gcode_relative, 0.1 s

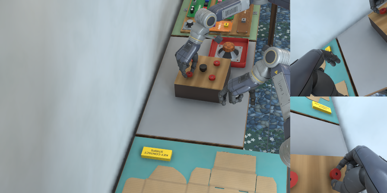R 604 -74 98, 0 0 -100, 67 74 0, 11, tips 13 29 124, 15 65 125, 6 43 67, -10 40 60, -21 40 54. L 401 184 191, 0 0 -100, -100 0 0, 84, tips 15 3 125, 24 -96 125, 7 -96 125, -10 -40 66, -21 -39 59. Base. Camera 424 1342 1288, 19 -71 -67, -98 -17 -10

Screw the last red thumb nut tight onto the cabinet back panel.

T1 G91 G1 X-0.3 Y-0.3 Z0.6 A-0.1 B0.1 C-8.4 S0.0
T1 M100 (middle) 0.0 0.0 -0.9
T2 G91 G1 X0.0 Y0.0 Z0.0 A0.0 B0.0 C0.0 S83.9
